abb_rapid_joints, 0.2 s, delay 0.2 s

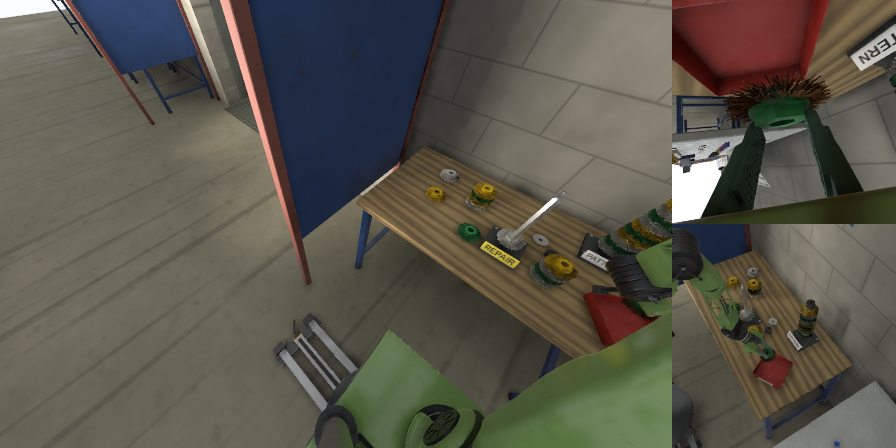R joints 15 43 130 41 -46 -5, 758 -304 138, 47 -61 -63, 79 61 0, 41. Torso joints 629. Base. Camera -5 244 801, 44 40 -81, 67 -74 0
MoveAbsJ [14.9,43.1,130.3,41.1,-45.8,-5.5], vmax, fine, tool0;
g_MoveTo 40.8;
Set_torso [629.2];
Set_base [0.0,0.0,0.0];

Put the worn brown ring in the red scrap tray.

MoveAbsJ [17.8,46.4,127.8,43.6,-46.6,-4.9], vmax, fine, tool0;
g_MoveTo 34.9;
Set_base [-0.1,-0.2,0.0];
